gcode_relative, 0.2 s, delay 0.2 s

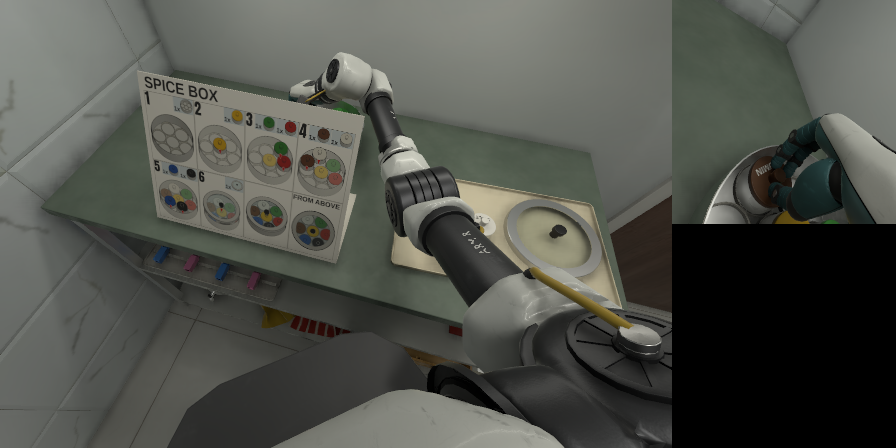R 725 -207 61, 13 5 -99, 91 39 14, 12, tips 14 33 124, 24 61 125, 6 60 125, -10 43 55, -22 42 51. Base. Camera 100 -31 591, 48 -22 -85, -37 -93 3

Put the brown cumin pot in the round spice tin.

G91 G1 X-0.7 Y-0.2 Z7.3 A0.0 B0.0 C0.0 S17.7
M100 (middle) 0.0 1.1 0.0
